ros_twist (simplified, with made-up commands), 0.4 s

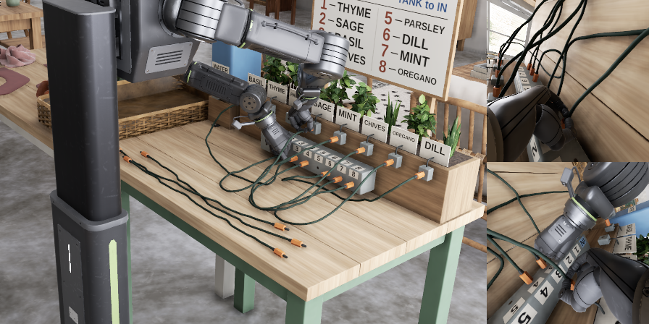R 556 -63 119, 33 -25 -91, 0 96 -26, 0, tips 15 33 90, 16 47 92, 5 38 52, -9 36 46, -18 36 43. L 516 0 28, 46 23 -86, 0 97 26, 0, tips 15 -32 89, 16 -46 91, 5 -38 53, -8 -37 46, -18 -35 42. Base. Camera -812 -1364 826, 60 69 -39, 76 -64 4

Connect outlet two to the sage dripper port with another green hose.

right_twist: {linear: {x: -0.001, y: 0.000, z: 0.000}, angular: {x: 0.00, y: 0.00, z: 0.00}}
right_gripper: {position: 0.000}
right_thumb: {thumb_x: 0.000, thumb_y: 0.000, thumb_z: 0.000}
right_index: {index_x: 0.000, index_y: 0.000, index_z: 0.000}
right_middle: {middle_x: 0.000, middle_y: 0.000, middle_z: 0.000}
right_ring: {ring_x: 0.000, ring_y: 0.000, ring_z: 0.000}
right_little: {little_x: 0.000, little_y: 0.000, little_z: 0.000}
left_twist: {linear: {x: -0.001, y: 0.001, z: 0.000}, angular: {x: 0.00, y: 0.00, z: 0.00}}
left_gripper: {position: 0.000}
left_thumb: {thumb_x: 0.000, thumb_y: 0.000, thumb_z: 0.000}
left_index: {index_x: 0.000, index_y: 0.000, index_z: 0.000}
left_middle: {middle_x: 0.000, middle_y: 0.000, middle_z: 0.000}
left_ring: {ring_x: 0.000, ring_y: 0.000, ring_z: 0.000}
left_little: {little_x: 0.000, little_y: 0.000, little_z: 0.000}
cmd_vel: {linear: {x: 0.000, y: 0.000}, angular: {z: 0.000}}
